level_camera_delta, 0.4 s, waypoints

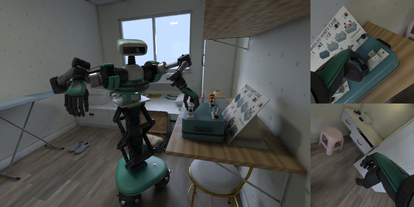R -323 218 615, 1 100 0, 7 0 -100, 42, tips 15 18 125, 21 75 125, 4 76 125, -12 76 122, -28 78 109. L 209 322 878, -1 100 1, -90 -1 43, 13, tips 25 -33 123, 24 -64 125, 5 -59 123, -10 -43 56, -22 -42 51. Base. Camera 1336, -1 30 95, 100 4 0

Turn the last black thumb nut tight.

R500501499500499500501t500500499i500500500m500500501r500500500l500500500 L499500498500490500487t485474488i498517494m501506497r500501500l500500500 B500500500
